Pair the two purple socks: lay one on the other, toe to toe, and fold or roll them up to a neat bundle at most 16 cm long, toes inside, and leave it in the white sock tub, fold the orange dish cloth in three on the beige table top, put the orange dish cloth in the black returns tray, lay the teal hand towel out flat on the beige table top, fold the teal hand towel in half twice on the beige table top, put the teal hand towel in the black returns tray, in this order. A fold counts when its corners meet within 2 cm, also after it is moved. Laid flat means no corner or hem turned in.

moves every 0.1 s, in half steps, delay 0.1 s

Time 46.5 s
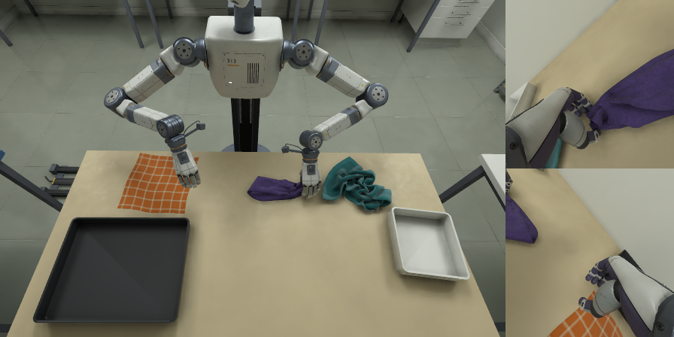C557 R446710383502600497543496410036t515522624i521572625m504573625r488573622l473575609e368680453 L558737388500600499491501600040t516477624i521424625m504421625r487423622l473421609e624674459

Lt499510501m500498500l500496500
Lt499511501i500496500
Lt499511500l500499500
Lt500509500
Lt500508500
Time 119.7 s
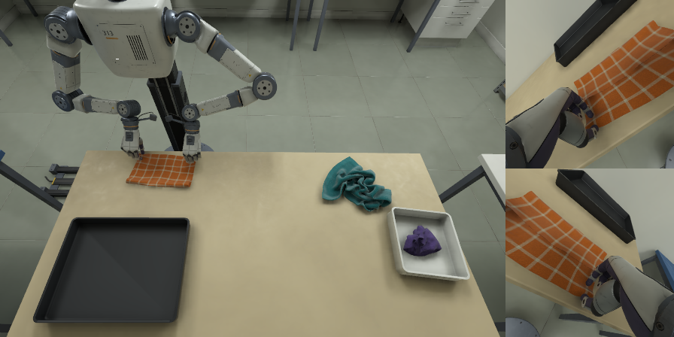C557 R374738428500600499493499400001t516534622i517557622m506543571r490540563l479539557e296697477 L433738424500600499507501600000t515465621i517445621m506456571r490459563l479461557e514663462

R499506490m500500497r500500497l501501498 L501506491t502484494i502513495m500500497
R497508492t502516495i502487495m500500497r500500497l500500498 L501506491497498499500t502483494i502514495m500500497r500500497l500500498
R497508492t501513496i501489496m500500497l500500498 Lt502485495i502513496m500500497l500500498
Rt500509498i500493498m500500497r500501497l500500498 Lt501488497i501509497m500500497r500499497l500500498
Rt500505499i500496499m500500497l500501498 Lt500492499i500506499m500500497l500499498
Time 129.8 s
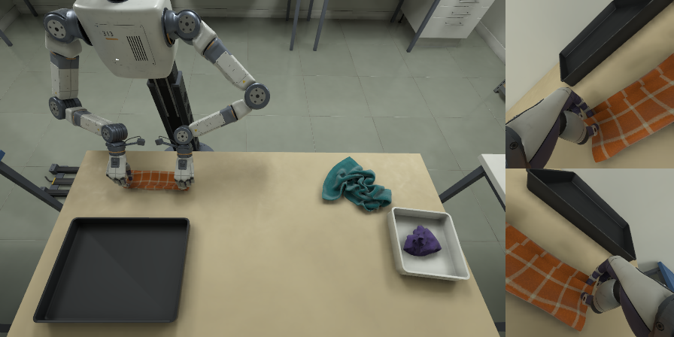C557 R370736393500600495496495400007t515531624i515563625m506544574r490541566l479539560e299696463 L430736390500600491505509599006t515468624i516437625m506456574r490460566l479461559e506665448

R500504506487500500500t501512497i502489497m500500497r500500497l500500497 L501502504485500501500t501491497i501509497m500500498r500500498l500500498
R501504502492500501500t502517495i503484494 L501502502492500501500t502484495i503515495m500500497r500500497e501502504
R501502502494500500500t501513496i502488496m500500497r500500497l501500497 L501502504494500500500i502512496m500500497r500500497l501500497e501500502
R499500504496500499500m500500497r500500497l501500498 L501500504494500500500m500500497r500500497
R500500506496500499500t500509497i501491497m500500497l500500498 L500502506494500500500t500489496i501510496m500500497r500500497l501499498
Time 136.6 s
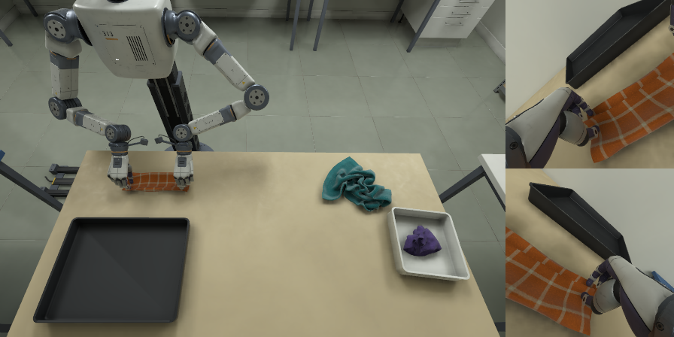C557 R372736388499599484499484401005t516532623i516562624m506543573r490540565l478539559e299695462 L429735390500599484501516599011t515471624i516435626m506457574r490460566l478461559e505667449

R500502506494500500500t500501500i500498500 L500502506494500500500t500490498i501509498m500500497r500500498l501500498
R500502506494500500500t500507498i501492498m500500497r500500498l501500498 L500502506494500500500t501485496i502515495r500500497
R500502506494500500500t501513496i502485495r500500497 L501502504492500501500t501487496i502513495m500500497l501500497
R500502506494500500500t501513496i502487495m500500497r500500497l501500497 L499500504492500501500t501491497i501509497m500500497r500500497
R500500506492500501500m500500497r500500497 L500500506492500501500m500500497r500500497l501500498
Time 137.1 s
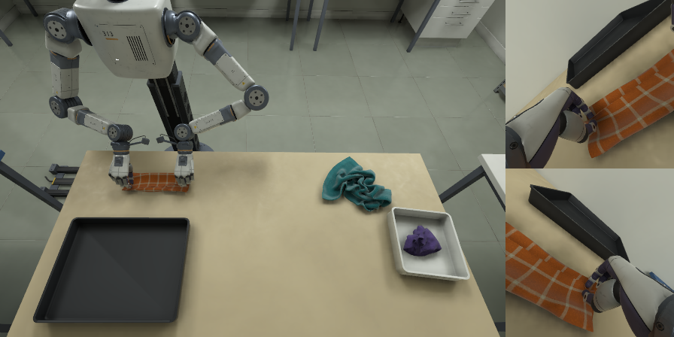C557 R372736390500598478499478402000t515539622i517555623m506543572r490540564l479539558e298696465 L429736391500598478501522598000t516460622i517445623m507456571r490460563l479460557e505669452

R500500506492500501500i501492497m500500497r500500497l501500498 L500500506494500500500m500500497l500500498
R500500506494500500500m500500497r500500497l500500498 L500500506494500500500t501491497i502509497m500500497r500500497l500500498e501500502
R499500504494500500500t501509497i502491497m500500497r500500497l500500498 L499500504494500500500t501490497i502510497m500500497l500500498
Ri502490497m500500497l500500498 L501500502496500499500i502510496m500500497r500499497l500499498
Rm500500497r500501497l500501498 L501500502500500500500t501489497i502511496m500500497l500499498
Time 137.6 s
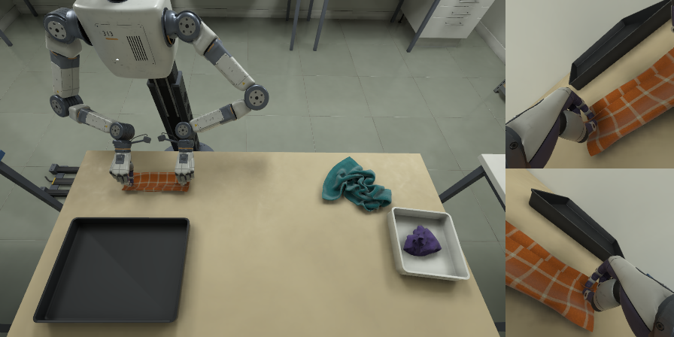C557 R372736391500596472499472404000t516540622i517555623m507544567r490540560l479540554e298697468 L429736393499596472502528596000t516460622i517446624m507456566r490460559l479460554e506669453

R499494498510502499500t501510497i501490496m500500497l500501498 L501494497511500500500t501489496m500499498l500499498
R501488496523502498500i501489496m500501498 L501486496521500499500r500499499
R500482494530500500500t501511496m500501498r499501499l500501499 L500482494527500499500t500488496i501512495m500499499l500499499
R501484496528498501500l500501499 L501484496527500499500r500499499
R501488497517500500500t501512496r499501499 L499490498519500500500r500499499
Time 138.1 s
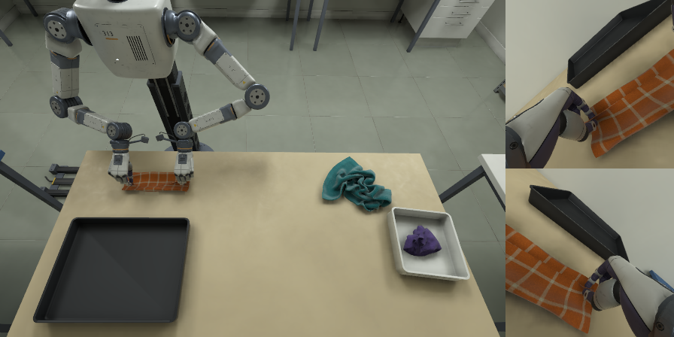C557 R372734391500599487498487401000t515539623i517554624m507545563r490541557l478541552e299696462 L429734393500599486501514599000t516460623i518445624m507455563r490459557l478459551e506666449

Rr500501499 Li501513495r500498499
Ri502488496
Ri502488495 Lt501488495
Rt501513495r500501500 Lt501487495
Ri502487495
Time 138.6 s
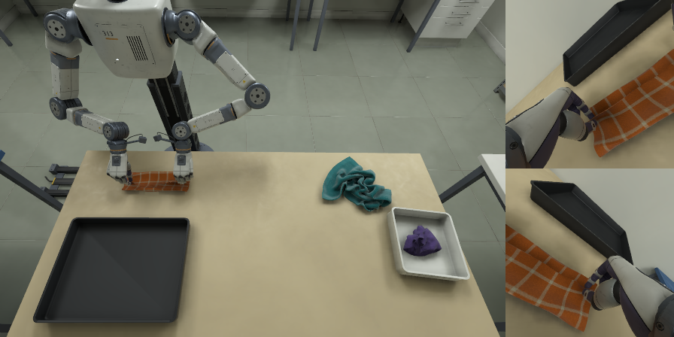C557 R372733391500600491498491400000t515539623i516554624m507545563r490542556l478542551e300696462 L429733393500600491502509600000t515460623i516445624m507455563r490457556l478458551e506665448

R499498503 L501496502
R500480519502500499500 L502480518
R499462540e489496504 L502462537503500501500
R500448561504500501500 L501448559506500500500
R501448576506500500500 L502446571506500500500e522478514
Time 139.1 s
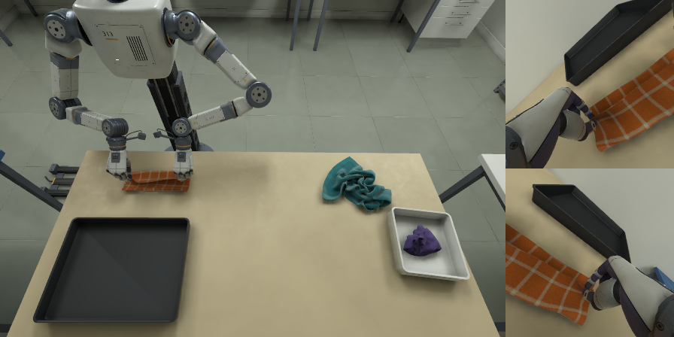C557 R372728397500600492498492400000t515539623i516554624m507545563r490543556l478542551e298695463 L429728398500600493502507600000t515460623i516445624m507455563r490457556l478458551e509663451

R502472578508500499500 L503472575506500500500e519486517
R500504572506500500500 L505504568506500500500
R501530563507500502500 L504532560506500500500
R503544556 L501544552506500498500
R502548548504500501500 L501548546504500499500
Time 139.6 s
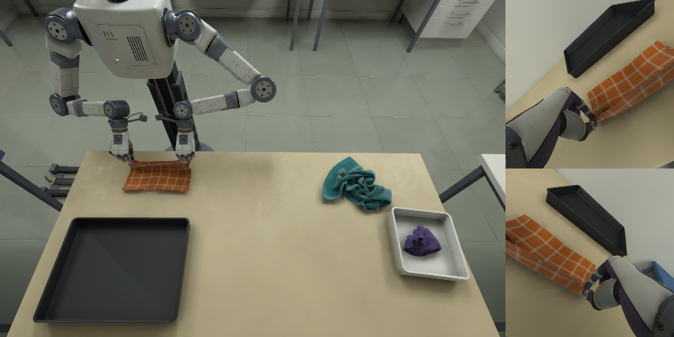C557 R372725414500600497498497400000t515539623i516554624m507545563r490543556l478542551e297697470 L430725415500600497501503600000t515460623i516446624m507455562r490457556l478458551e512662455

R500544542 L501544540504500501500
R500526525502500499500 L502526525
R499510509
L500502500
hold
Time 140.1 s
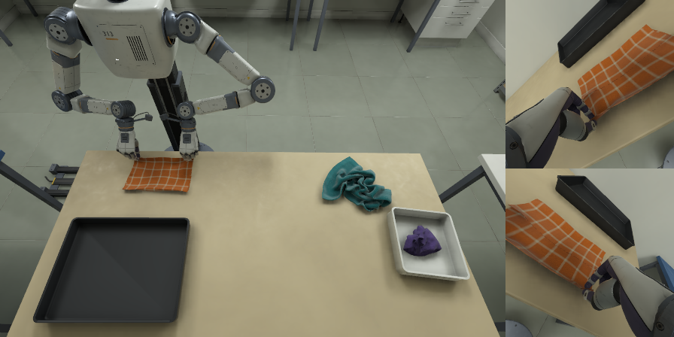C557 R372733423500600500498500400000t515539623i516554624m507545563r490543556l478542551e295697477 L431733423500600500501500600000t515460623i516446624m507455562r490457556l478458551e512665459

R502500499
hold
hold
hold
R498480477498500501500e498494477 L498480477496500499500
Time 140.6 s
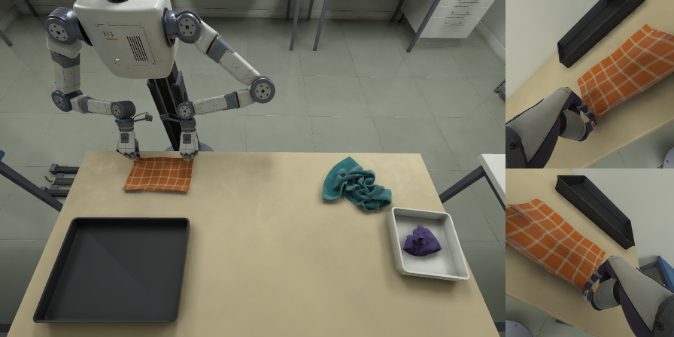C557 R372734422500600500498500400000t515539623i516554624m507545563r490543556l478542551e295698477 L431733423500600500501500600000t515460623i516446624m507455562r490457556l478458551e512665459

R497460455496500499500 L498460452494500500500
R495444432492500501500 L498444429492500501500e499476466
R495442424492500501500 L499442418491500499500e498476463
R494452417489500500500 L499452413489500500500e494480466
R495476424489500500500 L499474418490500501500e490488472
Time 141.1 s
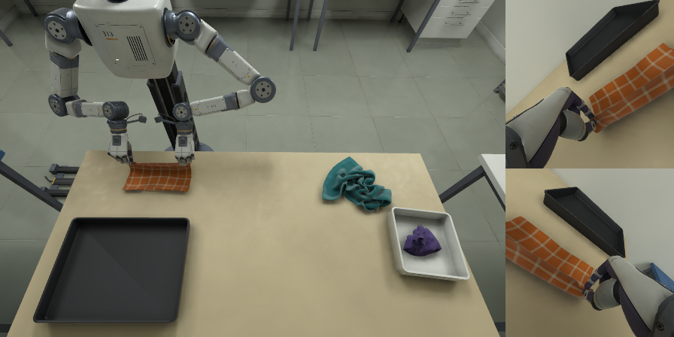C557 R371722408500600494498494400000t515539623i516554624m507545563r490543556l478542551e297696468 L430722407500600494501506600000t515460623i516445624m507455562r490457556l478458551e512661453

R495498430490500501500 L499498424490500501500
R495516438492500501500 L498516435492500501500
R495530444491500499500 L499530441493500498500
R496536446493500498500 L499536443493500498500
R496538451494500500500 L499538448492500501500
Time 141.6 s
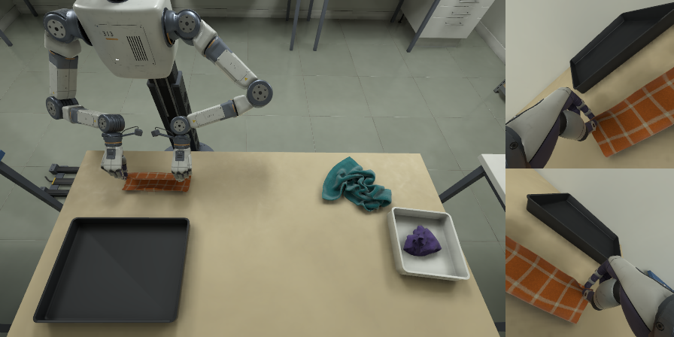C557 R370724390500599486498486401000t515539623i516554624m507545563r490543556l478542551e298694461 L430724389500599487502513599000t515460623i516445624m507455562r490457556l478458551e508661448

R498534456494500500500 L499534456
R498520475 L501520472496500499500
R499506492
hold
hold
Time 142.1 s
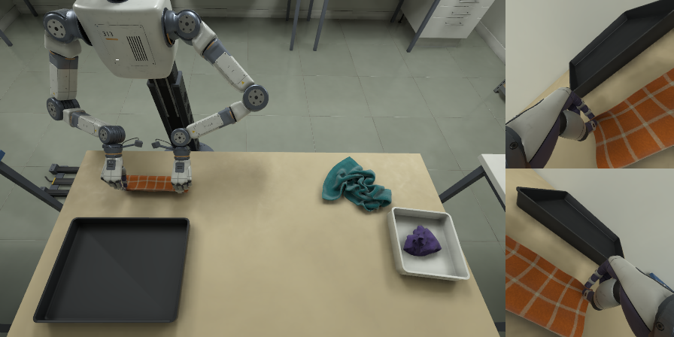C557 R370730383500599483498483401000t515539623i516554624m507545563r490543556l478542551e299694459 L429730381500599483502517599000t515460623i516445624m507455562r490457556l478458551e504665445

R500500500
hold
R500502500498500501500 L501502502
R498508507494500500500e492500507 L501510508494500500500e502502506
R499518515489500500500 L499518515490500501500
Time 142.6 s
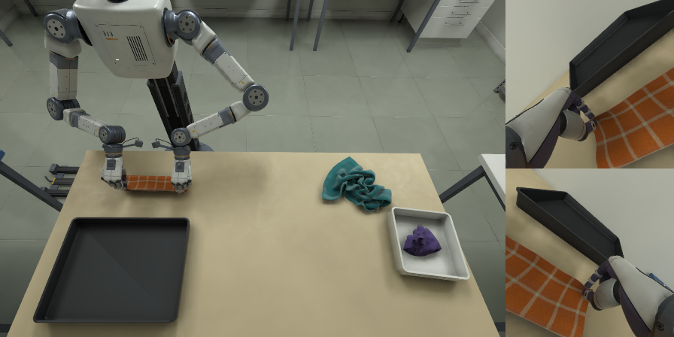C557 R370730383500598482498482402000t515539623i516554624m507545563r490543556l478542551e299694459 L430730381500598482502518598000t515460623i516445624m507455562r490457556l478458551e504665446

R499520515487500500500 L500522517488500502500
R500522513490500501500 L499520515490500501500
R501522508 L500522511494500500500
R501520504i502488495 L499520504t501488495
R499512498t501511496i502490496 L502512499t501490496i502511496
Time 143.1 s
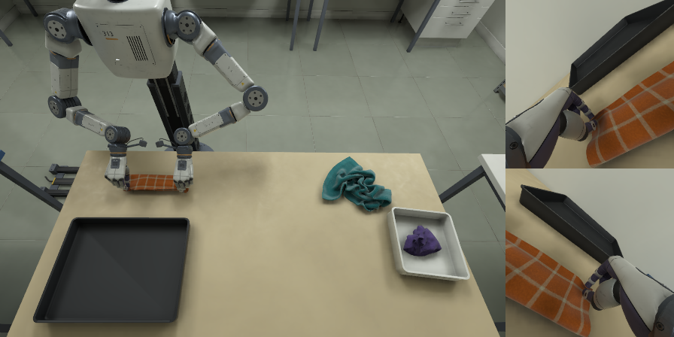C557 R370736385499597474498474403000t515539623i516554624m507545563r490543556l478542551e298696464 L429735384499597474501526597000t515460623i516446624m507455562r490457556l478458551e504668449

R500504494t501510497i502491497 L502504495t501491497i502510497
R500500494t501506498i501494498m500500502r500499502l500499501 L502502493t500494498i501506498m500500502r500501502l500501501
R499500492500500500500t500498500i499502500m500499507r500496504l500499503 L501500491t500502500i500498500m500501507r500501503l501501503
R499500492t499493501i498507501r500498508l501497506 Lt499507501i498492501r500502508l501503506
R500500494t500490501i499510501m500499508r500499507l501498507 L500500494t499510501i498490501m499501508r500501505l501502507
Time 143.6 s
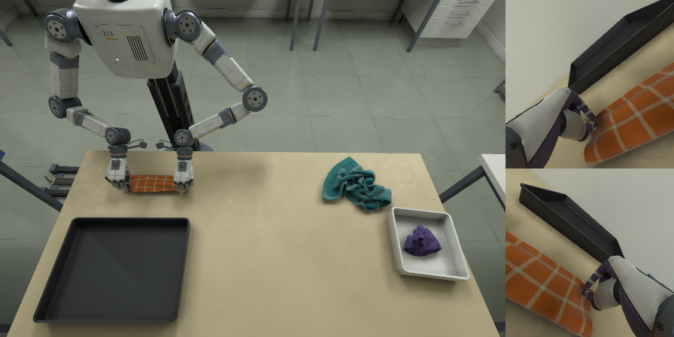C557 R370736384499597474498474403000t515538623i516555624m507544567r490540559l478540553e298696464 L429736383499597474501526597000t516461623i517445624m507456567r490458558l478459553e504669449

R500498494t500489502i499509501 L500498494t499512501i498491501
R498500494t500489501i500506500r500500502l500500502 L500498494t499512501r500500502
R498500494t499488501i499504500m499500502r500500501 L500500494t500512501i500496500m500500502
R501502496r500500501 L500500494t500510501r500500502l500500501
Rt499491501
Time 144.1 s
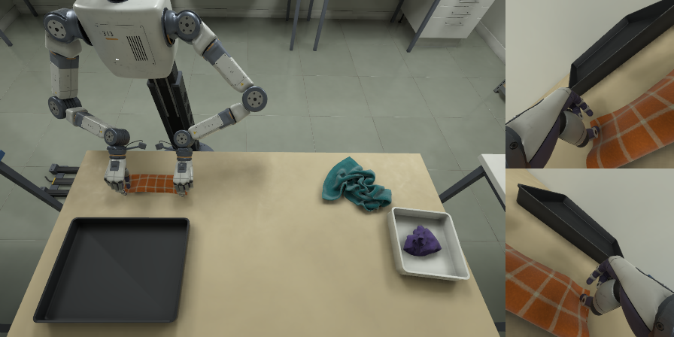C557 R370735383500597474498474403013t516527624i515566625m506543574r490540566l478539559e298695463 L429735381499597474501526597014t515474624i515434625m506456574r490459564l479461559e504668448

R499504498i500501500 Lr500501501
Lr500501501
R498504501 Lt500503501
hold
Rt500496501 Lt499502500
Rt499496501 Lt499502500
R500498500t499497501 L500496500
R500490500 L500488500t500501501
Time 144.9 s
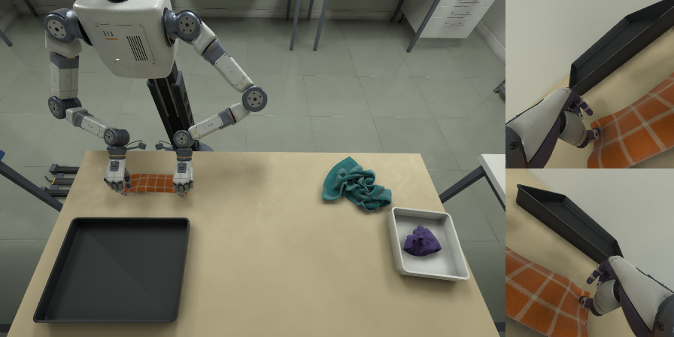C557 R370735382500597474498474403016t515524625i515567625m506543575r490540566l478539559e299695463 L429735381499597474501526597016t515476624i515433625m506456574r490460566l479461560e504668448

R500482500t499498500 L499482498t500500501
R500476500i500502500 L500476500t500499500i500498500
R499464504t501502499e492492488 L499464504e508482493
R500454513504500499500t501500499i500504500 L500454513504500499500t500501499i500496500
R501460540515500499500 L499460539515500499500
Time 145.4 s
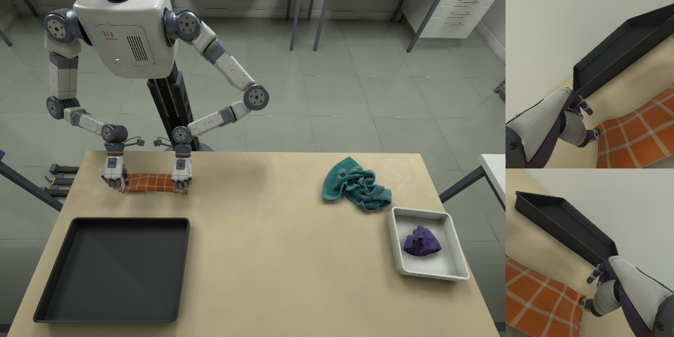C557 R370728383500597474498474403018t515523625i515568625m506543575r490540566l478539559e298695461 L429728382500597474501526597018t515476625i515431625m506456574r490460566l479461560e505666448

R503472564523500500500t500497500i500504500 L497472565523500500500t500503500i499496500
R502482573523500500500 L496482573523500500500
R503488563521500499500 L497488565521502499500i500498500
R500494536513500500500 L498496537515502499500
L498500511e501492496
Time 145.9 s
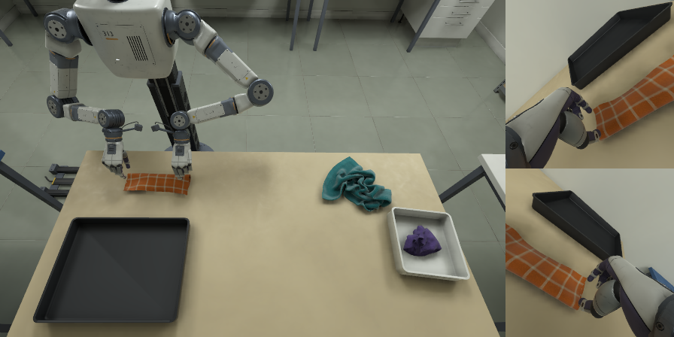C557 R370722399500600492498492400023t515520624i516573625m506543575r490540566l478539559e297695463 L429722398500600492502508600023t515479625i515427625m506456574r490460566l479461560e509662449

R500502500503500501500
hold
hold
R503520503500502500500 L497520499
R505542502e503506508 L494542496500502500500
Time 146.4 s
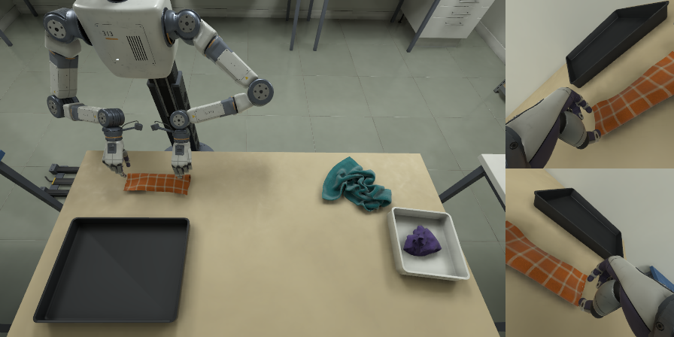C557 R370723399500600493498493400023t515520624i516573625m506543575r490540566l478539559e297695463 L429723398500600493502507600023t515479625i515427625m506456574r490460566l479461560e509661449

R505552502500502500500e501506510 L494552496500504500500
R504548501500504500500e504506511 L497548497
R505546502 L497544499
R501538502 L498538501
R500524500 L500524500
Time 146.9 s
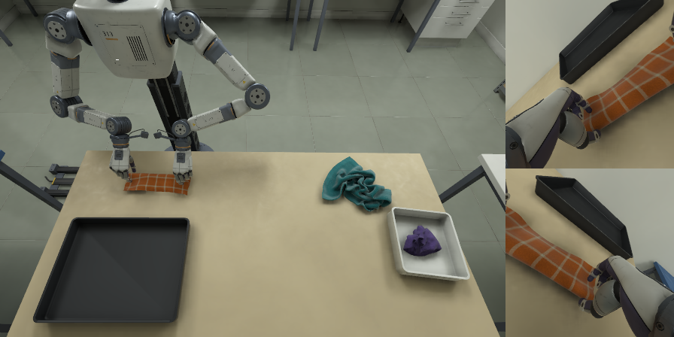C557 R371735400500600494496494400023t515520624i516573625m506543575r490540566l478539559e298697466 L427735397500600493504507600023t515479625i515427625m506456574r490460566l479461560e506666449

R499510498t500501500 L500510500t500498500
R499506496498500501500t501506499i500495499m500500499r500500499 L501506497498500501500t501492499i500507499m500500499l500500499
R498506494t501511498i500490498m501500497r500500497l501501498 L500506494t502486497i501513497m500500497r500500497l501500497
R497506492496500499500t501516497i501486497l501501497 L501506491497500499500t503481496i502517496
R499506490t501516497i501487497m500500497r500500497 L501506491496500499500t502485496i502513497m500500497r500500497l501499497
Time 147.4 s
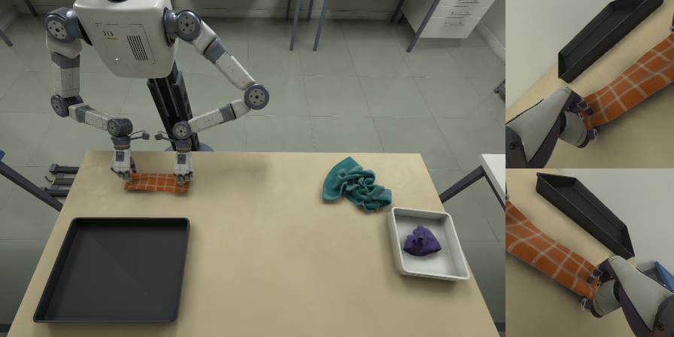C557 R371737399500600492496492400009t515529623i516564624m507543572r490540564l479539557e298697467 L427737397500600492504508600005t516467622i516438623m506456572r491460563l479461557e505667450

R499504492496500501500t501512498i501490498m500500497r500500497l501500498 L500502494t501490498i501508498m500500497r500500497l501500497
R498502494496500501500t501509498i501492498m500500497r500500497l500500498 L500500494496500499500t500493499i500506499m500500497l500500498
R498504494496500501500t501509498i501492498m500500497r500500497l500500498 L500502494496500499500i500506499m500500497r500500497l500500498
R498504494496500499500t501509498i501492498m500500497r500500497l500500498 L500502494496500501500t500493498i501507498m500500497r499500497l500500498
R500504494496500499500t501510498i501491498m500500497l500501498 L500502494496500501500t500492498i501508498m500500497l500499498
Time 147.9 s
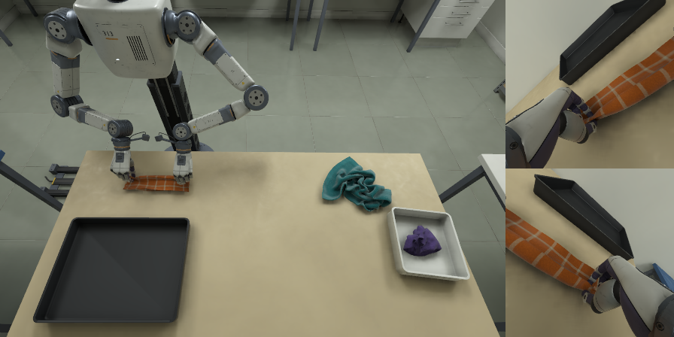C557 R371737398500599489496489401000t516536622i516557623m507543568r490540560l479540554e298697467 L427737395500599489504511599000t516461622i517444622m506456568r491460560l479461554e505668450

R500504494496500501500t501510497m500500497r500501498l500501498 L502504493496500499500m500500497r500499498l500499498
R500504494496500501500t501511497i502491498r500501498 L500504494496500499500t500491497i501508497m500500497
R499506492496500499500m500501498l500501499 L500504494496500499500t500490497i501509497m500499498r500499499l500499499
R497506492496500499500t500512496i501491497r499501499l500501499 L500504494496500499500r499499499l500499499
R498506494496500501500t500513496i501490497m500501499 L502504493496500501500m500499499
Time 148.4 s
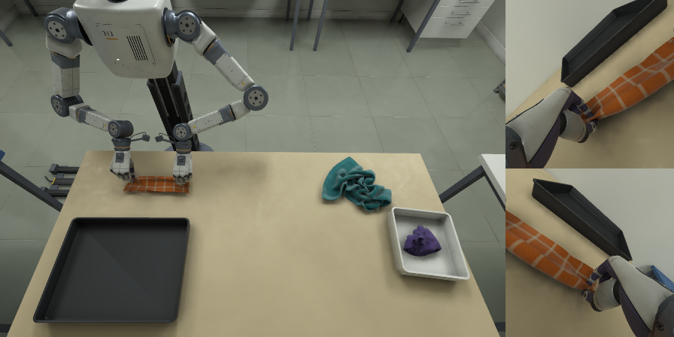C557 R371737396500599484496484401000t516538623i517554623m507544564r490541557l478541552e298697468 L427737394500599485504515599000t516460622i516444623m506456563r490459557l478459552e505669450

Ri501490496m500501499r500501499 L502504495496500501500i502510497r500499499l500499499
Rr500502499 Lt501490496r500498499
Rt501514495i502489496 Lt501489496i502511496
hold
hold
R497486484488500502500 L501484485489500500500e501496496
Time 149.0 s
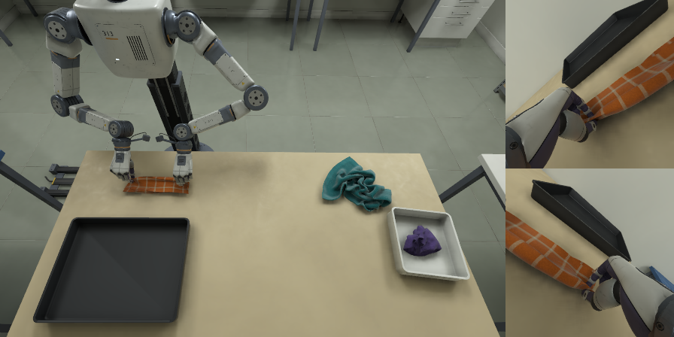C557 R371737396500599483496483402000t516538623i517554623m507545562r490543556l478541551e298697468 L427737393499598482504518598000t516460622i517444624m506455563r490457556l478458551e505669451

R496464472475500502500 L500460470477500500500e503494497
R498438465475500500500 L498438465475500500500e507488495
R500422468481500500500 L498424471482500502500e509482495
R499404473487502500500 L500406475490498501500e512470487
R499396479 L500396477e514462480
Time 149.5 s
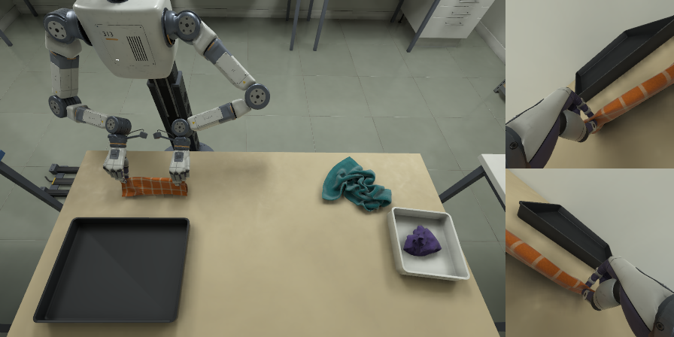C557 R371720387499594466496466406000t516538623i517554624m507545562r490543556l478541551e298696464 L427720385498594467504533594000t516460622i517444624m506455563r490457556l478458551e507665449

R500402481 L499402479e512462479
R499422485 L499420485e509470484
R499454492 L499454492e506484492
L499484498e503494497
hold
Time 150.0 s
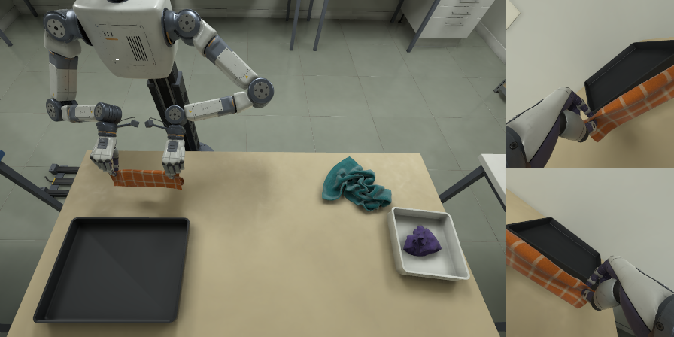C557 R371704384499594466496466406000t516538623i517554624m507545562r490543556l478541551e300694457 L427704382499594466504534594000t516460622i517444624m506455563r490457556l478458551e509658446

hold
hold
R500500500
hold
hold
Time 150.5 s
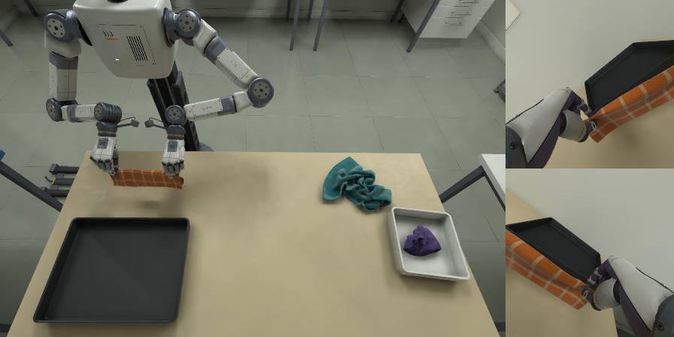C557 R371704384499594466496466406000t516538623i517554624m507545562r490543556l478541551e300694457 L427704382499594466504534594000t516460622i517444624m506455563r490457556l478458551e509658446

hold
hold
R496500463500498500500 L496500463
R489502426e498482463 L490500427
R483502398e500476451 L485502402
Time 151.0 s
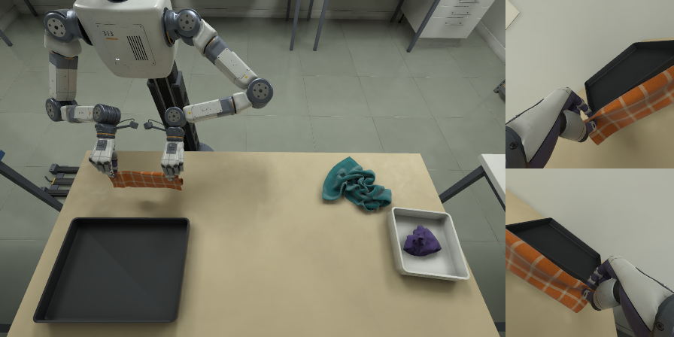C557 R370704380499594466496466406000t516538623i517554624m507545562r490543556l478541551e300693456 L426703378499594466503534594000t516460622i517444624m506455563r490457556l478458551e508659445

R483504391500498500500e504474450 L485504395500498500500
R483502391e509474452 L484502393
R484500393e513474451 L483500398
R483500391500498500500 L483500398498498501500
R483502390 L484502393e447494451
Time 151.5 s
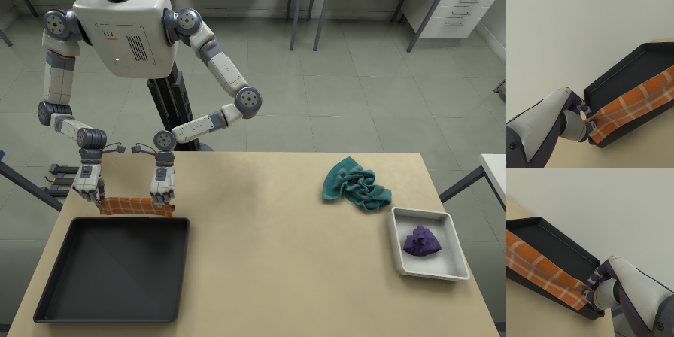C557 R366704352499594466497466406000t516538623i517554624m507545562r490543556l478541551e301686443 L422704350499594466502534594000t516460622i517444624m506455563r490457556l478458551e497659432

R483502390 L483502391e442490450
R483502391497498499500 L485502395e436490450
R484502393 L485502397497498499500e431492454
R485502395498498501500 L485502397e425490454
R485504395 L483506398498498501500e417488457
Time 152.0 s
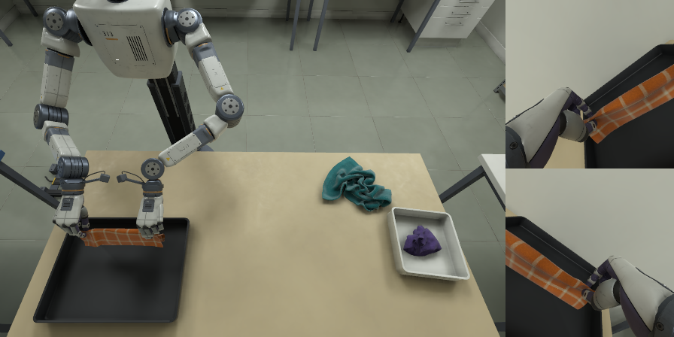C557 R361705320500594466499466406000t516538623i517554624m507545562r490543556l478541551e311676426 L417705320500594466501534594000t516460622i517444624m506455563r490457556l478458551e477656417

R485512397498498501500 L486510399498498501500
R489528408494498500500 L490526410496498499500
R493542426491500499500 L494542428491500499500
R498556452492500501500 L499556454491500499500
R501560478 L502562480
